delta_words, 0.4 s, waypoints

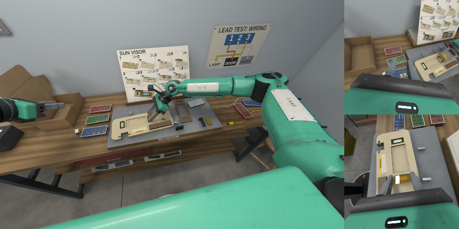R -123 488 434, -64 75 -20, -29 0 96, 49. L -458 321 339, 18 59 79, 97 1 -23, 30. Base. Head -12 48. Camera 560, 0 74 67, 100 0 0

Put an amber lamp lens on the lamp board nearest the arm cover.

R left 5 down 1 near 1 tipaway 0 close 10 L right 0 B500500500
